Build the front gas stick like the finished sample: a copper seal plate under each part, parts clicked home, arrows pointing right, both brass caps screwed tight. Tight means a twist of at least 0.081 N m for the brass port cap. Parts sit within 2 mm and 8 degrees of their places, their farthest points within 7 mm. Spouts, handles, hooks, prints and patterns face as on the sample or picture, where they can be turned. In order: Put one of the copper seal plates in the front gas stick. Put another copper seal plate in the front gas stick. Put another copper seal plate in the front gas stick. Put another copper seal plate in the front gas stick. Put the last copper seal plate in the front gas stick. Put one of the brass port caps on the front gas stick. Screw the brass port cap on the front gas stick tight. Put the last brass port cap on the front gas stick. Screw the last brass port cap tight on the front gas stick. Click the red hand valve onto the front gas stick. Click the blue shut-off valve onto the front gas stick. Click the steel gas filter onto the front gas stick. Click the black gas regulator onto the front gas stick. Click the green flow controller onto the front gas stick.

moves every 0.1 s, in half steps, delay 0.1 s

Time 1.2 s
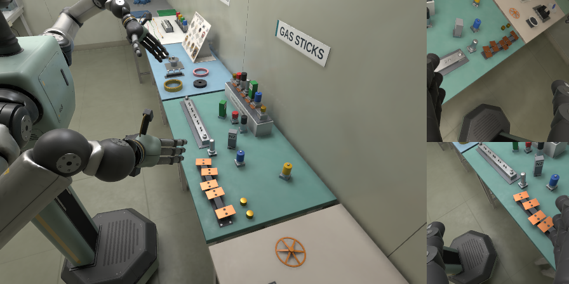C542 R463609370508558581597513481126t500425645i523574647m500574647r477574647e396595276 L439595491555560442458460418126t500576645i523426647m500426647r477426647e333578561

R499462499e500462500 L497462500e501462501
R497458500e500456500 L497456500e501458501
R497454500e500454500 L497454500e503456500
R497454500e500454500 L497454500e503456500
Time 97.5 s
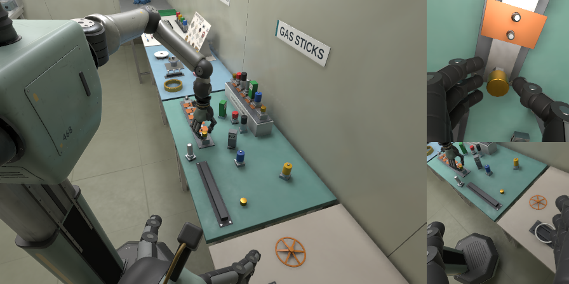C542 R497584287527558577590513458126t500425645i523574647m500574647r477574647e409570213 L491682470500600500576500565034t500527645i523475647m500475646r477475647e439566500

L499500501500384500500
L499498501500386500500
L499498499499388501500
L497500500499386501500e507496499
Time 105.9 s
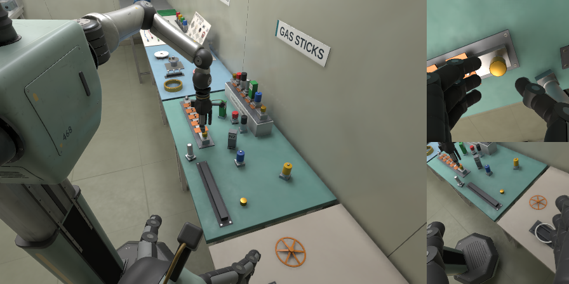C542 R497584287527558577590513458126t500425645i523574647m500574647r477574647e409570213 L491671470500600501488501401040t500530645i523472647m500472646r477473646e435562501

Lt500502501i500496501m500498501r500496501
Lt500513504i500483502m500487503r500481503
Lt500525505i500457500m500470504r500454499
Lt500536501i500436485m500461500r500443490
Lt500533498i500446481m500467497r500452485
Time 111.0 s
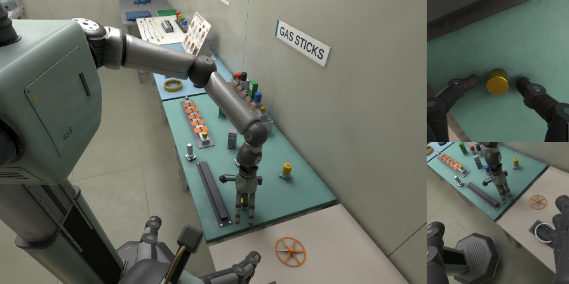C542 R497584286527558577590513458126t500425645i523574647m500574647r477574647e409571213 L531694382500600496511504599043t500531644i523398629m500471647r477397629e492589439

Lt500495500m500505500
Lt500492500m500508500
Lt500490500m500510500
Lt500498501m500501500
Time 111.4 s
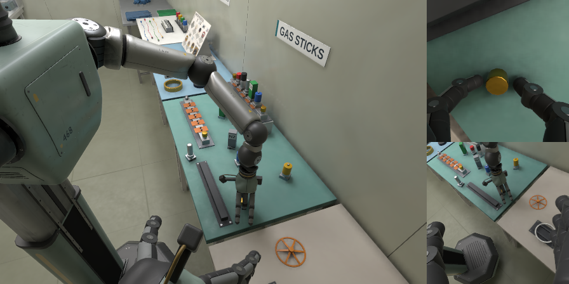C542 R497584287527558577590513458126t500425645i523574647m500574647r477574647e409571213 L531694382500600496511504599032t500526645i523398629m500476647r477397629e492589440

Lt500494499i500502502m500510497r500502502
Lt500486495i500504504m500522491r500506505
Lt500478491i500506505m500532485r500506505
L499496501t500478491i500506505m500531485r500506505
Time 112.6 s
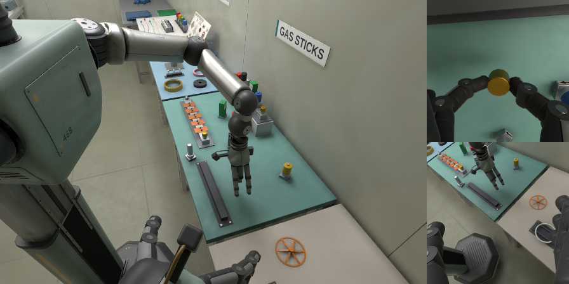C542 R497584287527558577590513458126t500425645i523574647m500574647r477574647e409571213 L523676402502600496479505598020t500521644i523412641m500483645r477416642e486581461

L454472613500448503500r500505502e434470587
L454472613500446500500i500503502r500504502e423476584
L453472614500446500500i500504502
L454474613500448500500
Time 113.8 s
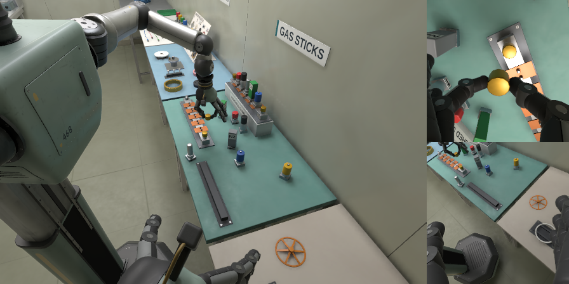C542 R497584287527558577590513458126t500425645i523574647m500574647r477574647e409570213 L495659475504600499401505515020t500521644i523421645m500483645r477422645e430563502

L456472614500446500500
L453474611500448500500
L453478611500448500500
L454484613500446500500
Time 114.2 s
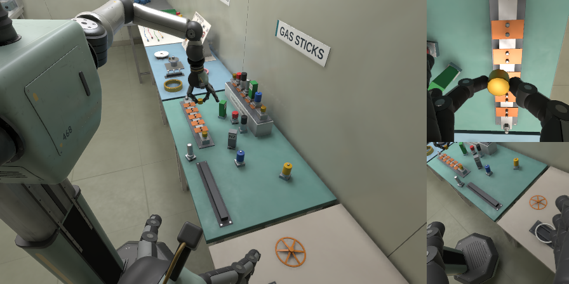C542 R497584287527558577590513458126t500425645i523574647m500574647r477574647e409570213 L485654500504600501403504475020t500521644i523421645m500483645r477422645e414558504

L454498613500446500500e472500500
L454514613503448500500
L457530610503448500500
L456544606500450500500
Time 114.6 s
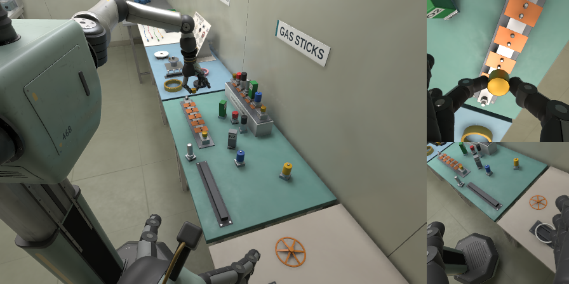C542 R497584287527558577590513458126t500425645i523574647m500574647r477574647e409570213 L476655525503600503421504439020t500521644i523421645m500483645r477422645e407556504

L458556603500452500500
L460560599501454499500
L463558590503458500500
L466550579503464500500
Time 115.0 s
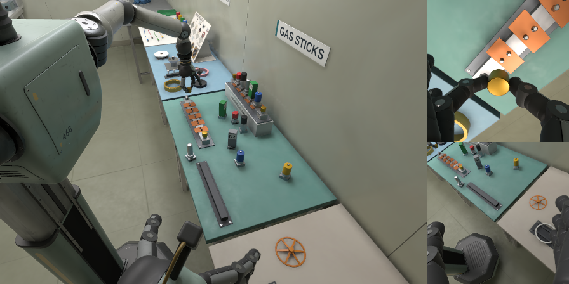C542 R497584287527558577590513458126t500425645i523574647m500574647r477574647e409570213 L467667547502600503448504415020t500520644i523421645m500483645r477422645e413559504

L476536555501472499500
L483522537501482499500
L491516517501492499500
L494512503
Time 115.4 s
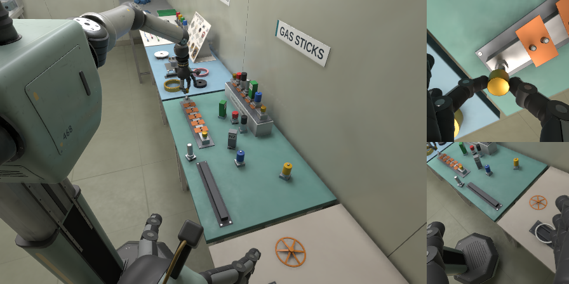C542 R497584287527558577590513458126t500425645i523574647m500574647r477574647e409570213 L463676558502600504464504407020t500521644i523421645m500483645r477422645e423564503

L497508497
L499500499501500501500
hold
hold
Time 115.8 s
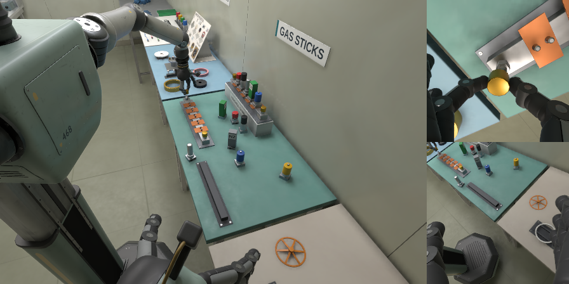C542 R497584287527558577590513458126t500425645i523574647m500574647r477574647e409570213 L463677558501600504464504407020t500521644i523421645m500483645r477422645e423564503

L497498497
hold
L497498497
L497502497499500499500
L497508494
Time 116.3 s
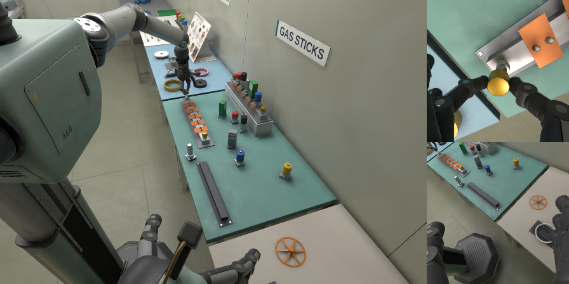C542 R497584287527558577590513458126t500425645i523574647m500574647r477574647e409570213 L463677558501600504464505407020t500521644i523421645m500483645r477422645e423564503

L497510497
L497510497
L499510499
L499508499
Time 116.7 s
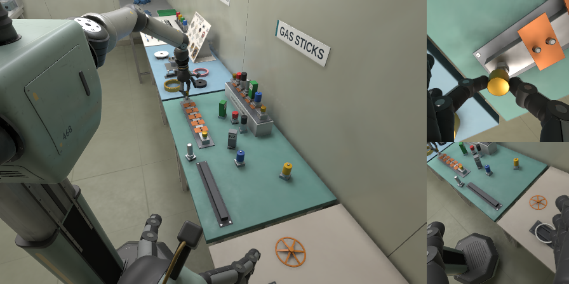C542 R497584287527558577590513458126t500425645i523574647m500574647r477574647e409570213 L462680558502600504464504407020t500521644i523421645m500483645r477422645e424565503

hold
hold
L499504499
hold
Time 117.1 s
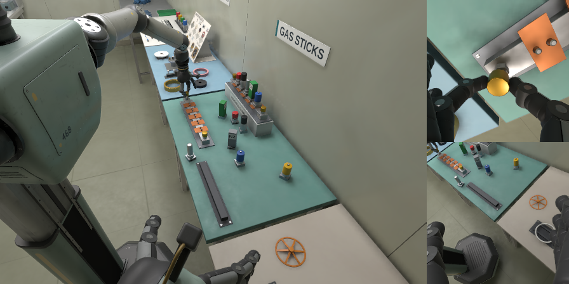C542 R497584287527558577590513458126t500425645i523574647m500574647r477574647e409570213 L462680558502600504464504407020t500520644i523421645m500483645r477422645e425566503

L499502499500516500500
L499504499500546500500
L499504499501576501500
L499502499501598501500
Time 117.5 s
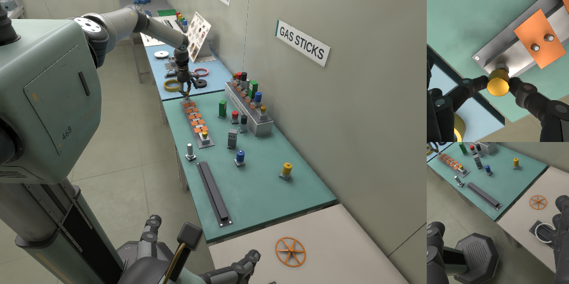C542 R497584287527558577590513458126t500425645i523574647m500574647r477574647e409570213 L463680558502600503451504413020t500520644i523421645m500483645r477422645e425566503

L497502500501612501500
L497504500501616501500
L497502500501616501500
L497498500501614501500
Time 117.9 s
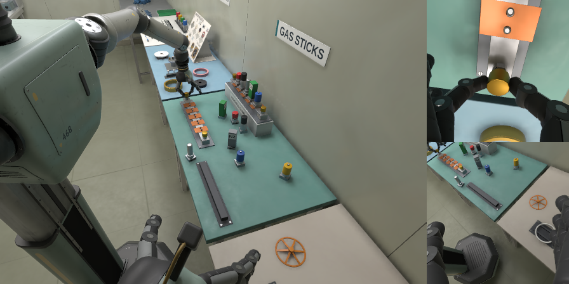C542 R497584287527558577590513458126t500425645i523574647m500574647r477574647e409570213 L463681558503600501404503473020t500520644i523421645m500483645r477422645e426567503

L496496501503616500500
L496496501503614500500
L496498501503616500500
L496498501503614500500e514496500
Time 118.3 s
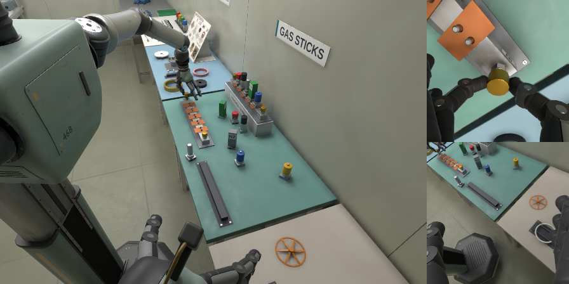C542 R497584287527558577590513458126t500425645i523574647m500574647r477574647e409570213 L463681557502600499417503555020t500520644i523421645m500483645r477422645e428568502

L496498501504616501500
L497498503504616501500
L494498503503616500500
L496498504503614500500
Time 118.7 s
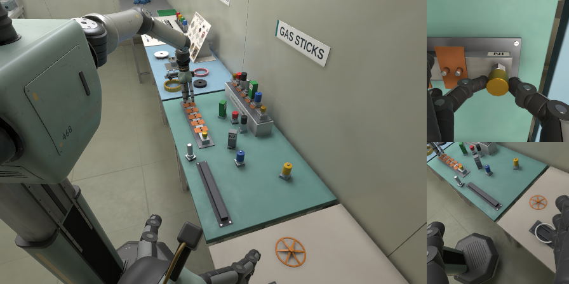C542 R497584287527558577590513458126t500425645i523574647m500574647r477574647e409570213 L463681557500600498487502599020t500519644i523421645m500482645r477422645e430567502

L497498503504612499500t500481492
L497498503504614499500
L497496503504616499500
L497496503504614499500m500533483
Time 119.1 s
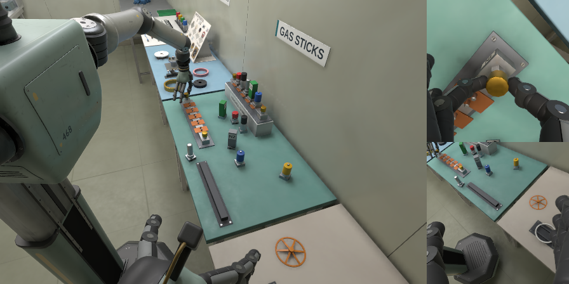C542 R497584287527558577590513458126t500425645i523574647m500574647r477574647e409570213 L463681557499600499574501568020t500519644i523421645m500482646r477422645e430567502

L499498501503612500500
L499498501501614499500e500504497
L497498500501608499500
L496498501501588499500
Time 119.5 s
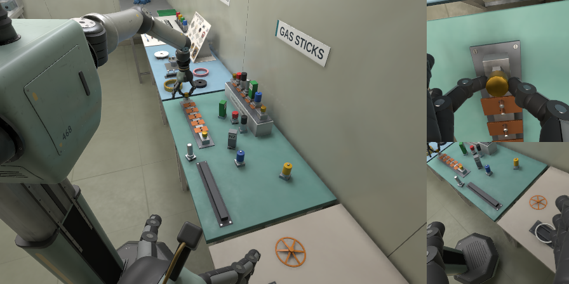C542 R497584287527558577590513458126t500425645i523574647m500574647r477574647e409570213 L463681557500600500600500500020t500519644i523421645m500482646r477422645e430567502

L497498500501562499500
L497498500501530499500
hold
hold
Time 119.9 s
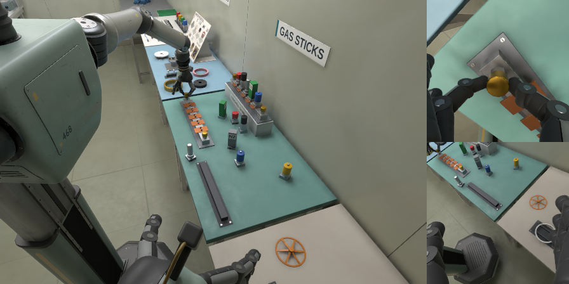C542 R497584287527558577590513458126t500425645i523574647m500574647r477574647e409570213 L463681557500600500589500455020t500520644i523421645m500482646r477422645e429566502

Lt500485494m500525488
L499496501t500495498m500509497
Lt500501500m500500501
Lm500499500
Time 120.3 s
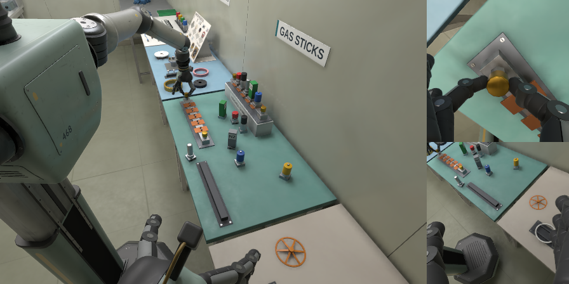C542 R497584287527558577590513458126t500425645i523574647m500574647r477574647e409570213 L463681558500600500589500455021t500521644i523421645m500482646r477422645e429566502

hold
L499498499500494500500t500500499m500500499
L497498497500470500500t500502500m500498500
L497496497500440500500t500503500m500497500
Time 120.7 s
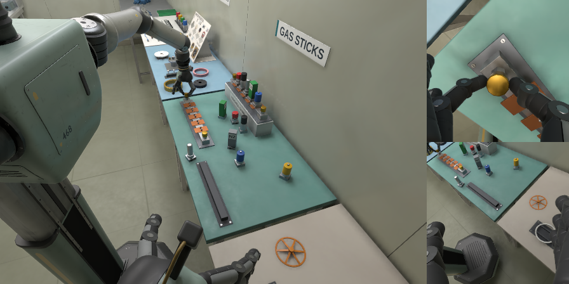C542 R497584287527558577590513458126t500425645i523574647m500574647r477574647e409570213 L463681558500600500590500456025t500522644i523421645m500480646r477422645e429567502

L497496500499412501500t500503500m500497499
L499496499497394500500t500502500i500494497m500498500r500494497
L499498499499386499500i500489494r500489494
L499498499500384500500i500487492m500499501r500486492
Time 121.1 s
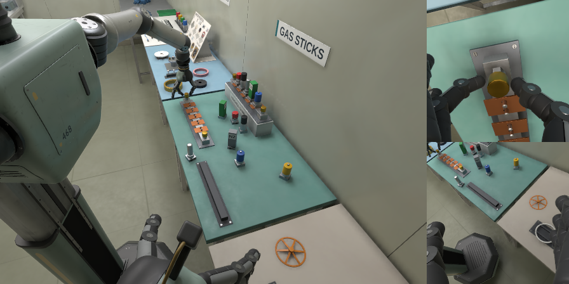C542 R497584287527558577590513458126t500425645i523574647m500574647r477574647e409570213 L463681558500600500599500514030t500525644i523420644m500477646r477421645e429567502

L499498499499386501500t500501501i500485490r500487491
L499498499497386500500i500489492m500499500r500487491
L497498497499384499500i500491493r500490493
L497498497500386500500r500493495
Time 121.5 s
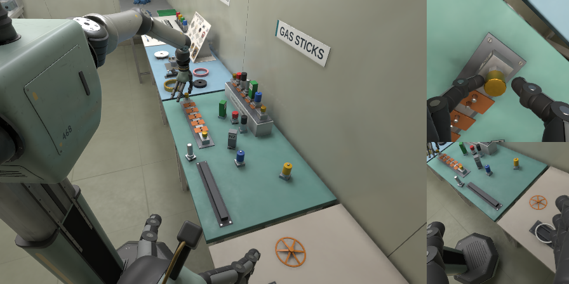C542 R497584287527558577590513458126t500425645i523574647m500574647r477574647e409570213 L463681558500600500544500590033t500526645i523402633m500476647r477402633e428568502

L497496500499386501500i500496497
L497496500499386499500r500499499
L499498499499388499500
L499498499497386500500i500498498r500499499
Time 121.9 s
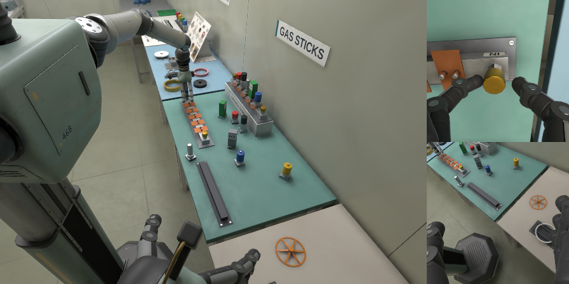C542 R497584287527558577590513458126t500425645i523574647m500574647r477574647e409570213 L462681558500600500462500592034t500526645i523399631m500475646r477399631e428568502

L499498499497386500500r500498498
L499498499500386500500
L499496499500386500500
L497496497499386499500
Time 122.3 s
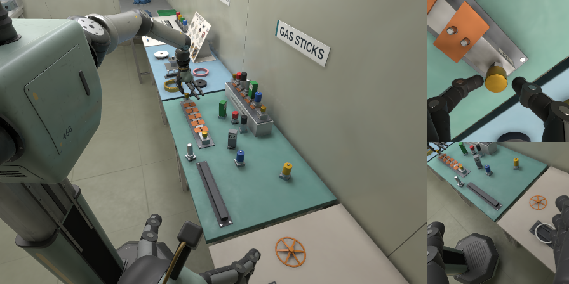C542 R497584287527558577590513458126t500425645i523574647m500574647r477574647e409570213 L463681558500600500409500542034t500526645i523399631m500475646r477399631e428569502

L497498497499386499500
L499498499497386500500
L499498499497386500500r500497497
L499498499500388500500
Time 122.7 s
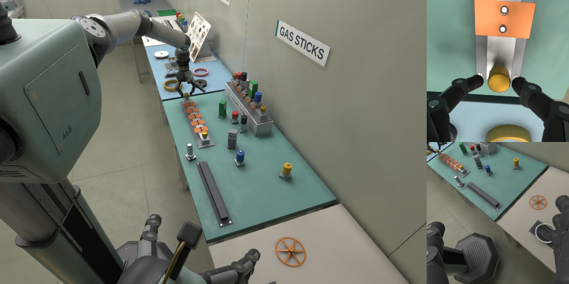C542 R497584287527558577590513458126t500425645i523574647m500574647r477574647e409570213 L462681558500600500408500460034t500526645i523399631m500475646r477399631e428569502

L499498499500404500500
L499496499499422499500
L499496499499456499500
L499498499500484500500
